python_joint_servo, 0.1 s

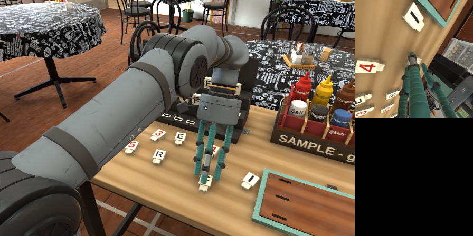R joints 17 -9 72 41 -45 116 -23, 578 -134 26, -47 -5 -88, -33 -91 23, 44. Torso joints 713. Base. Camera 153 -252 511, 74 35 -58, 43 -90 1
arm.servo_j([0.296, -0.153, 1.260, 0.710, -0.794, 2.026, -0.396])
arm.gripper.move(0.044)
torso.move(0.713)
base.move(0.000, 0.000, 0.000)

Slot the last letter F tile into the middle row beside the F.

arm.servo_j([0.296, -0.153, 1.260, 0.710, -0.794, 2.027, -0.396])
arm.gripper.move(0.035)
